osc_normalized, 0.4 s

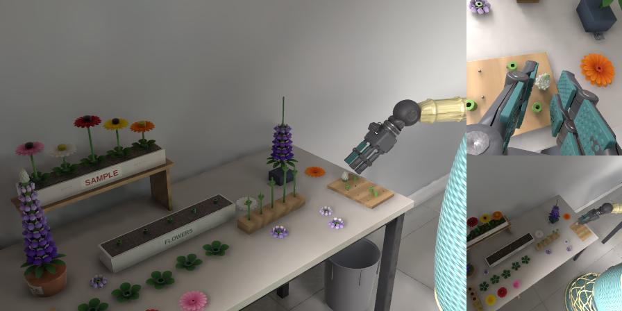R 641 -99 76, 23 67 -71, 95 -32 0, 26. Camera -431 1015 863, 77 -46 -45, -52 -85 -2

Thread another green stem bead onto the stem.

[0.012, -0.002, -0.105, 0.000, 0.000, 0.000, 0.67]
